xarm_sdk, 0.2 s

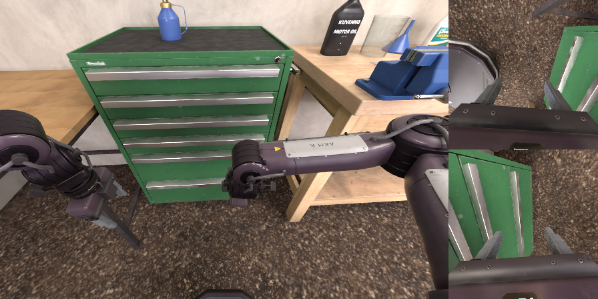R 492 -31 600, 55 6 -84, -83 -7 -55, 80. L 378 303 661, 10 -10 -99, 99 8 9, 80. Base. Head 0 43. Camera 137 1 1112, 73 0 -69, 0 -100 0
right.set_servo_cartesian([491.6, -31.4, 599.7, -146.7, 0.6, -84.8])
right.set_gripper_position(616)
left.set_servo_cartesian([377.6, 302.9, 661.3, 174.5, 6.0, 94.1])
left.set_gripper_position(618)
base.move(0.0, 0.0, 0.0)
head.move(0.0, 43.1)

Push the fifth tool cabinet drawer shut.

right.set_servo_cartesian([468.8, -61.5, 615.0, -153.6, 0.1, -84.9])
left.set_servo_cartesian([377.5, 303.0, 661.1, 174.4, 5.9, 94.1])
